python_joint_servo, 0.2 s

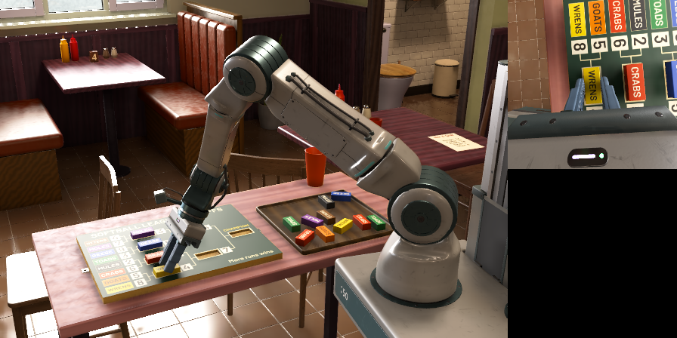R joints 33 50 -23 107 83 42 50, 479 -364 39, 49 9 -87, 18 -98 0, 24. Torso joints 435. Base. Camera 594 856 748, -24 -90 -37, -97 26 -1
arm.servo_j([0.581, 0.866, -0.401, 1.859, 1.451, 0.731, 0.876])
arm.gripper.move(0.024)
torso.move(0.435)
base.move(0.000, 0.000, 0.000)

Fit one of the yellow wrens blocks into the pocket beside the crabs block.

arm.servo_j([0.583, 0.869, -0.399, 1.858, 1.455, 0.730, 0.872])
arm.gripper.move(0.000)
